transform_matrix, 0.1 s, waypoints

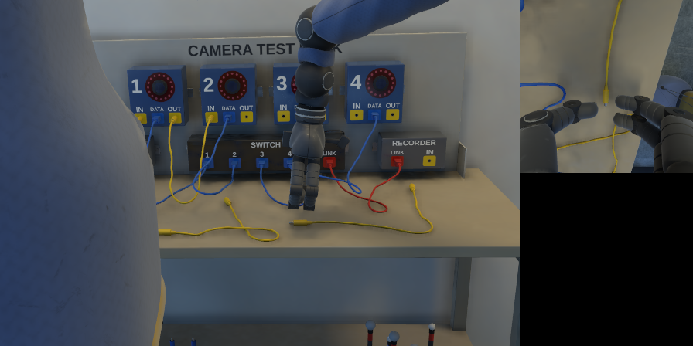R 678 -432 848, -3 12 -99, -100 9 4, 24, tips 0 -24 159, 15 22 160, -15 22 160. Camera -501 -284 1294, 95 -5 -30, -6 -100 -3
matrix: -0.096 -0.995 -0.026 0.678 -0.989 0.093 0.118 -0.432 -0.115 0.037 -0.993 0.848; gripper: 0.024; thumb: 0.000 -0.024 0.159; index: 0.015 0.022 0.160; middle: -0.015 0.022 0.160

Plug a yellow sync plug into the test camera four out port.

matrix: -0.097 -0.995 -0.027 0.678 -0.989 0.093 0.118 -0.433 -0.115 0.038 -0.993 0.845; gripper: 0.023; index: 0.015 0.023 0.160; middle: -0.015 0.022 0.161
